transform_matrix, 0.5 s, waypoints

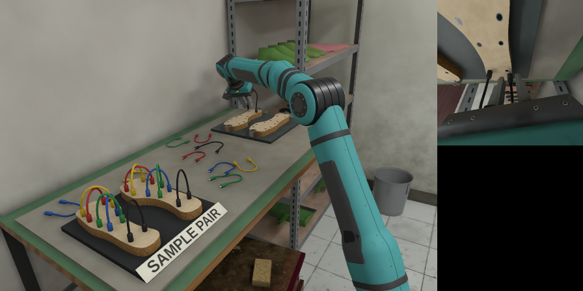R 795 -548 69, -9 -49 -87, 99 7 -15, 22. Camera 47 670 490, 56 -73 -39, -81 -58 -6
matrix: -0.132 0.987 -0.095 0.795 0.868 0.069 -0.491 -0.548 -0.478 -0.147 -0.866 0.069; gripper: 0.022

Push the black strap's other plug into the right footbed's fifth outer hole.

matrix: -0.131 0.987 -0.094 0.795 0.868 0.069 -0.492 -0.548 -0.479 -0.146 -0.865 0.069; gripper: 0.000
